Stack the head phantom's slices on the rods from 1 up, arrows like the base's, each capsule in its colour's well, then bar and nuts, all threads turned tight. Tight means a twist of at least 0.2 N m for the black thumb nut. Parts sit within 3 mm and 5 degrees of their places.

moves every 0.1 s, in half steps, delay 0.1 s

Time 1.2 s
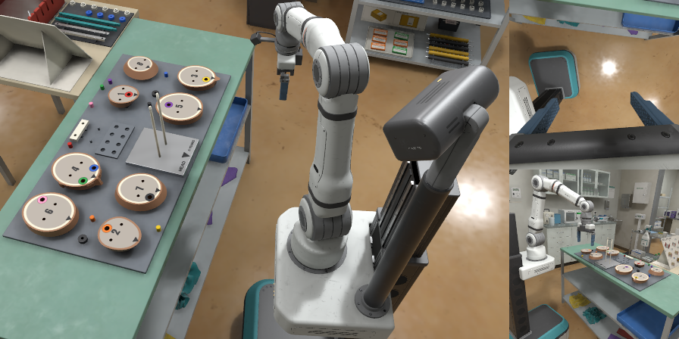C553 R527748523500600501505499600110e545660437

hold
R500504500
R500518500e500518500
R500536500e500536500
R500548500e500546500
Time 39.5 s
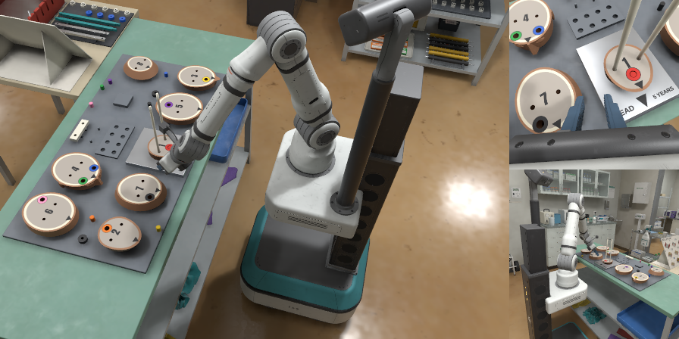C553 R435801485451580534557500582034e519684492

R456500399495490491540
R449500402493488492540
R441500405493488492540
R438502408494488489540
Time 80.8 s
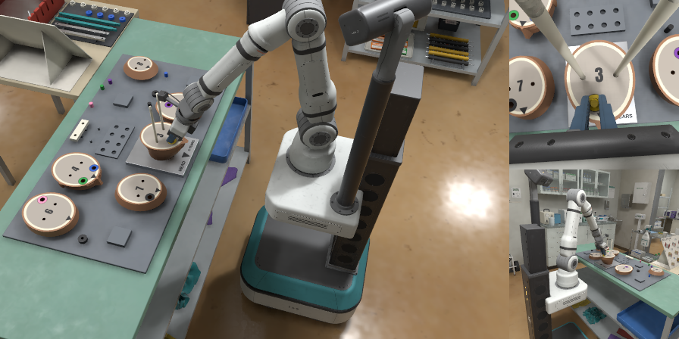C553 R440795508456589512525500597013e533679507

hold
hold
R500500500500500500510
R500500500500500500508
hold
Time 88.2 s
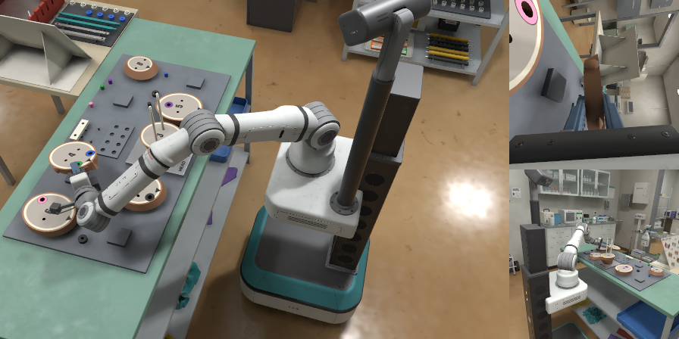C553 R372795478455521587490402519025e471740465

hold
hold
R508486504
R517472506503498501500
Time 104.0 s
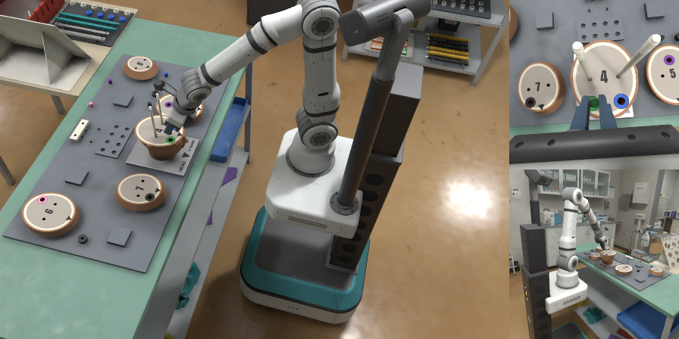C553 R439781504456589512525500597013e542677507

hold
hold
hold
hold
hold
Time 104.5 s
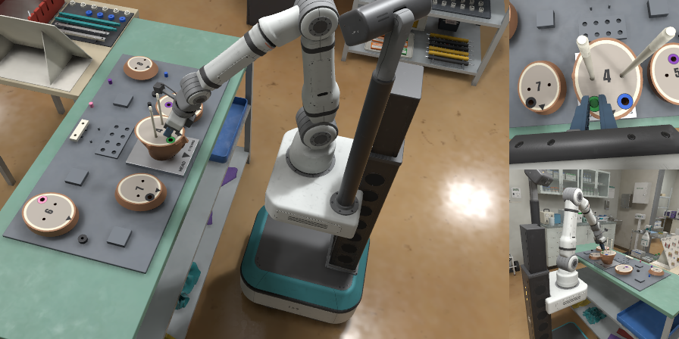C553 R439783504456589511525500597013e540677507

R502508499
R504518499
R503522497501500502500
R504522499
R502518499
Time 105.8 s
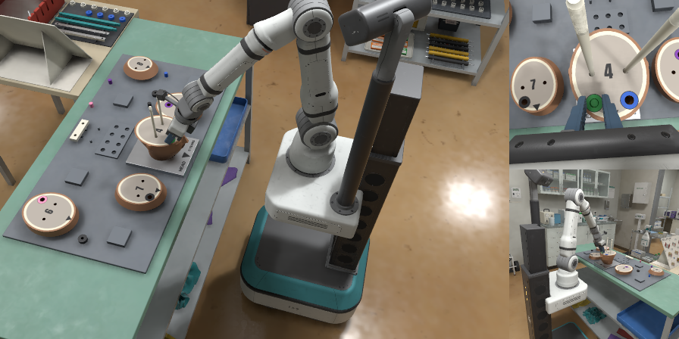C553 R440789503456589512525500597021e537678506

R500498500
R500486500
R499474503500500500505
R502470516
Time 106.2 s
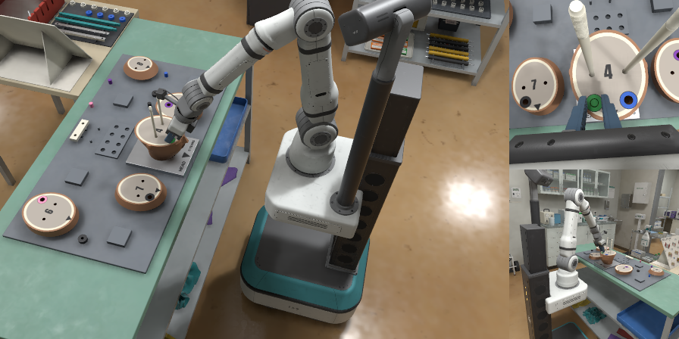C553 R440787504456589512525500597021e538678506

R507474536
R511484564
R514494589
R510502603
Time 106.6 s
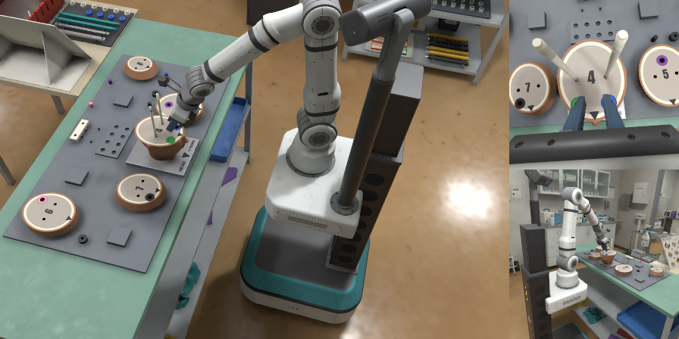C553 R441782514456589511525500597026e543677508

R506506609
R501512611
R494516611
R487522609
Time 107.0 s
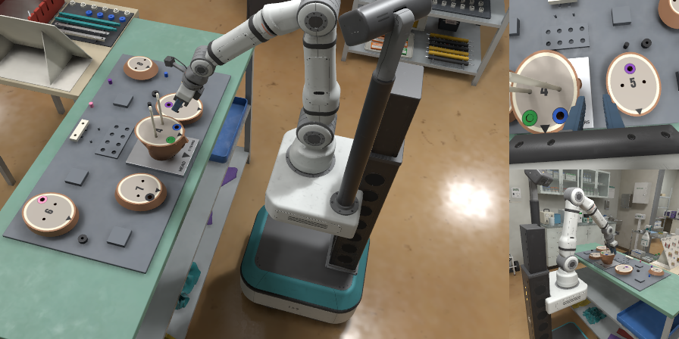C553 R443784537456589511525500597026e542677511

R482524607
R477528605
R472530604
R470532603
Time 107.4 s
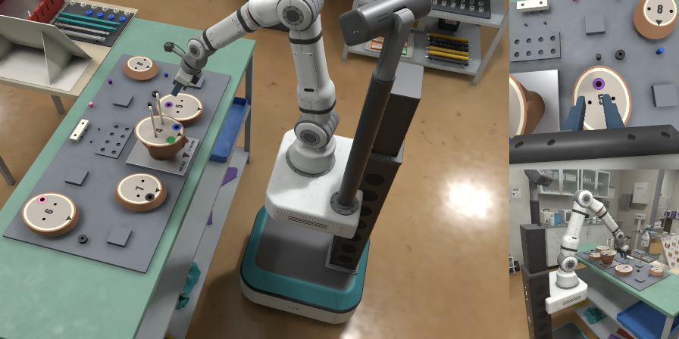C553 R439790559456589511525500597026e532680519

R467534602
R465534601500502500500
R464534599
R463534597500500500500
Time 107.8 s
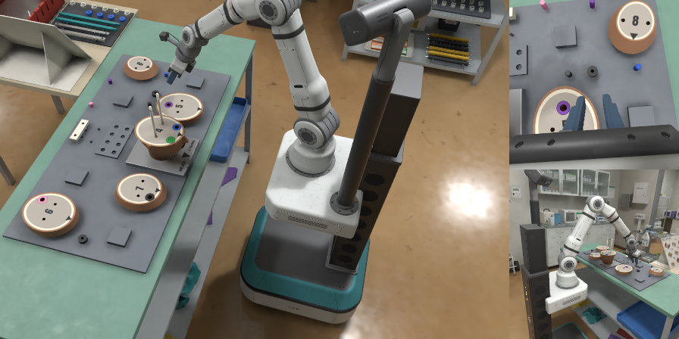C553 R432797581456589511525500597026e519686532

R463534597
R464532592
R467528583
R477522560
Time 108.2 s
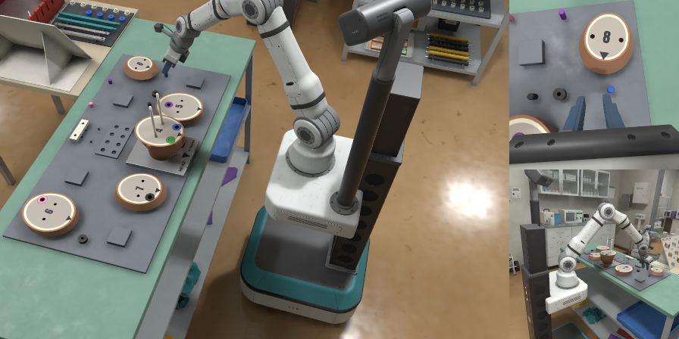C553 R424804602456589511525501597026e508695546

R486514537
R493504515
R498500505
hold
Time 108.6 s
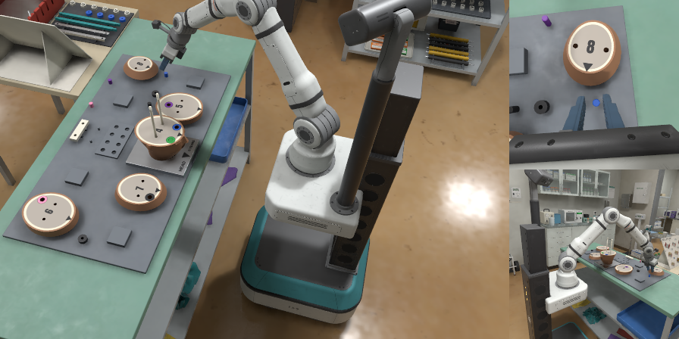C553 R421806609456589511525500597026e504701552

hold
R502510499
R503522501
R503532501502500499500
R501534502
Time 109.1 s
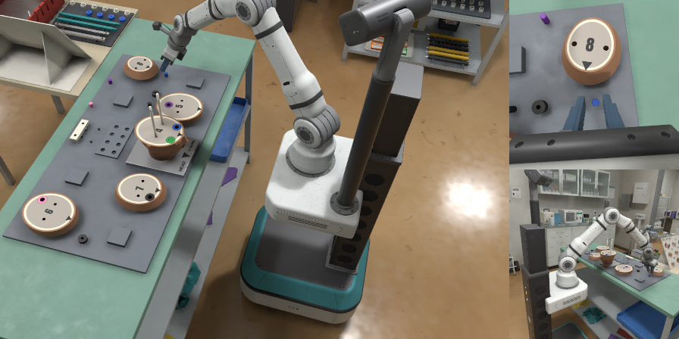C553 R421809609456589511525500597026e503702553

R500530500
R500522500
R502510499
hold
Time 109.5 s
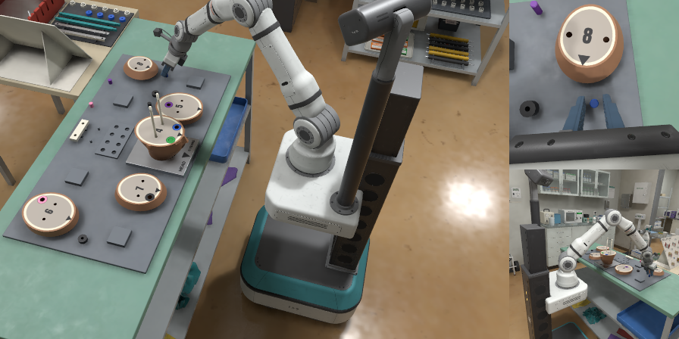C553 R421815609456589512525499597026e501704554

hold
R500500500500500500484
hold
hold
hold
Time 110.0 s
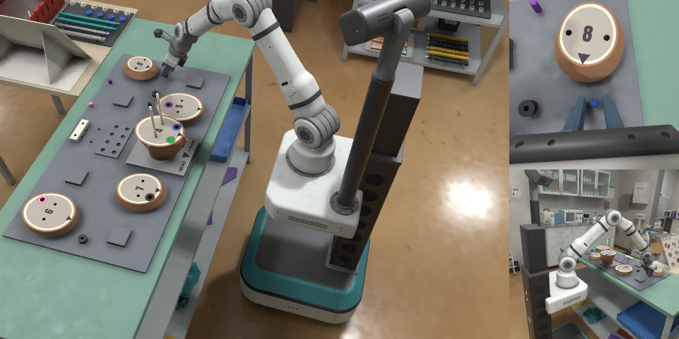C553 R422815609456589512525499597021e501705554

hold
hold
R500500500500500500497
R500500500500500500497
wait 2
R500488500
R500472500
R502452495
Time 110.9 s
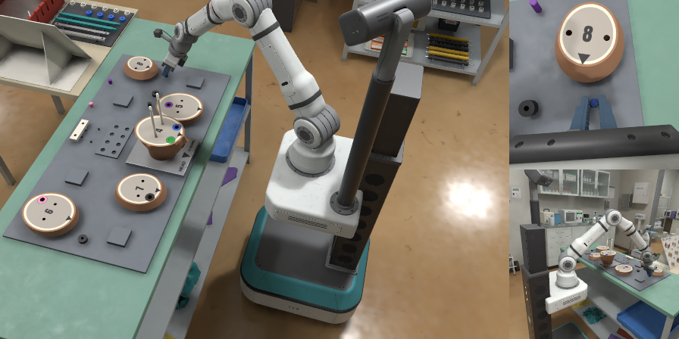C553 R422815609456589512525499597013e501704554

R503442484
R506448459
R512460436
R518468416
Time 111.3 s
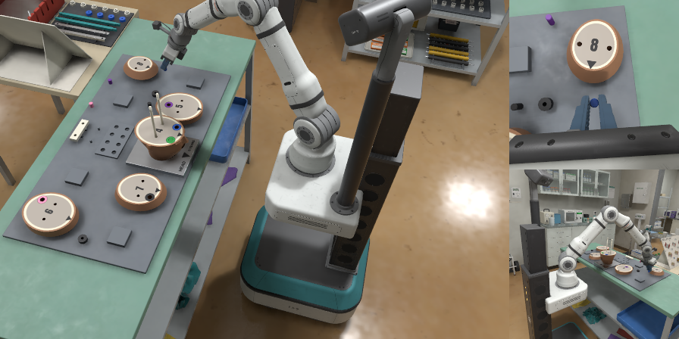C553 R422804605456589512525499597013e506698549

R521470407
R523470402
R523468402
R526466403
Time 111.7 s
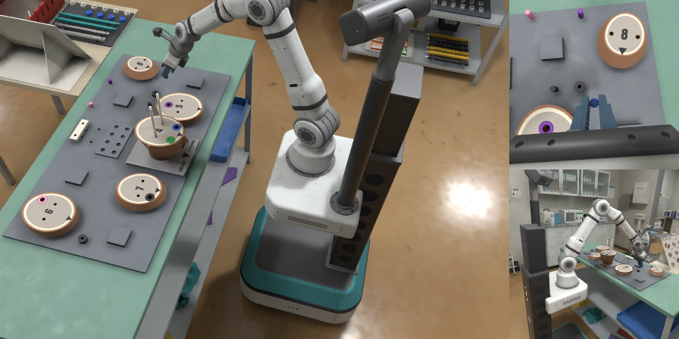C553 R426798586456589512525499597013e513689536

R527464405
R529464406
R529464406
R528468404
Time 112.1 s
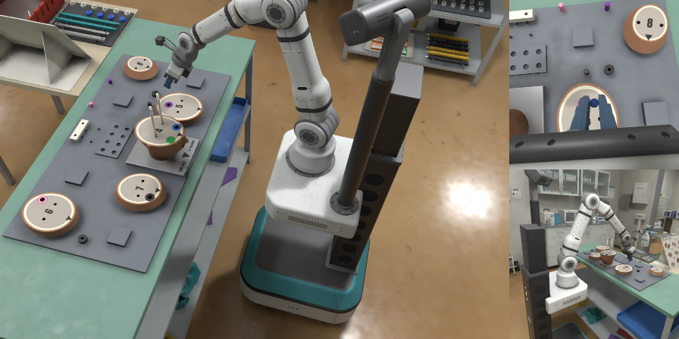C553 R432790565456589512525499597013e524682524

R528470402
R525474401
R525478401
R523484400
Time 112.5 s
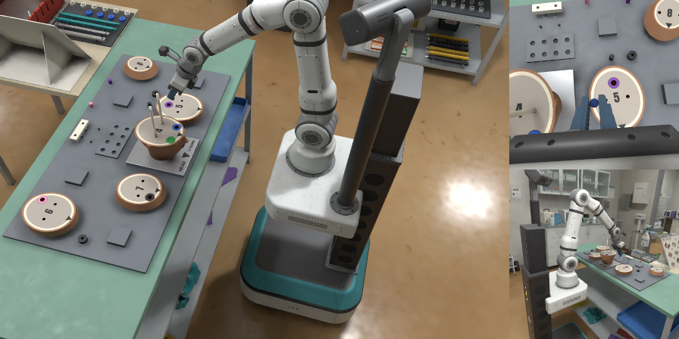C553 R438784544456589512525499597013e536678514

R519486401
R515492413
R511498432
R506508457
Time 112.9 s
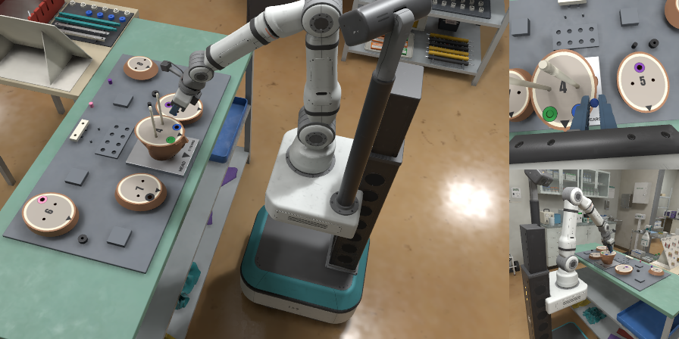C553 R442781523456589513525499597013e544677509

R503514480
R502512493
hold
hold
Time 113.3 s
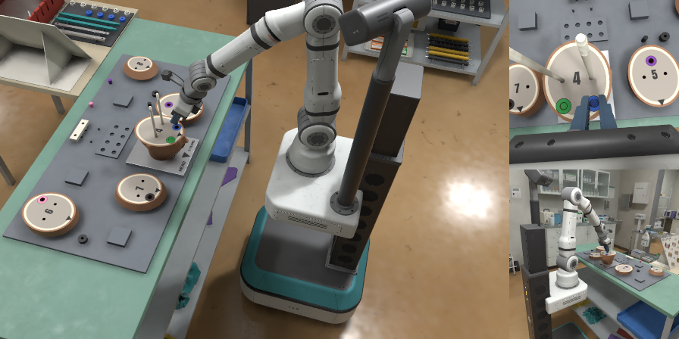C553 R443783518456589512525499597013e544677509

hold
R500508500498498501500
R501516497
R502522499
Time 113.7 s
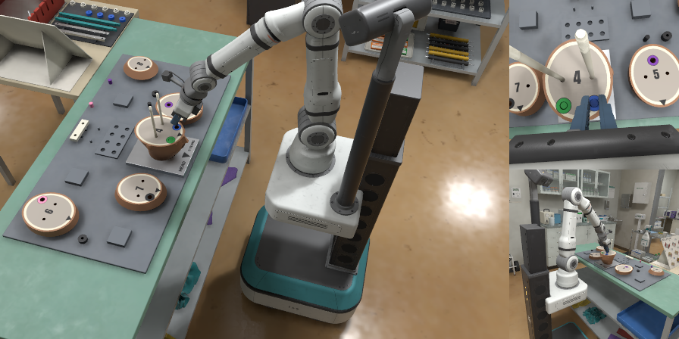C553 R443784517456589511525500597013e544677509

R502520499
R500518500
R500514500
R500508500
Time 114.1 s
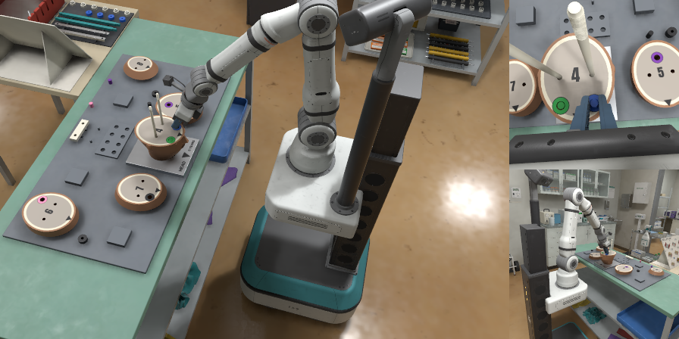C553 R443788517456589511524500597013e541677509

hold
hold
R500500500500500500510
R500500500500500500508
hold
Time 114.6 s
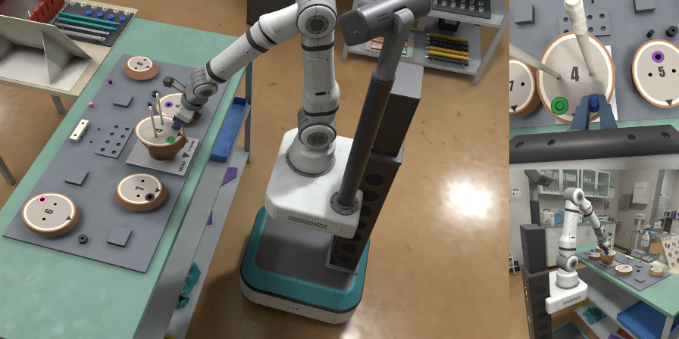C553 R443789517456589511524500597013e540677509

hold
R500496500
R500486500
R501474497500500500540
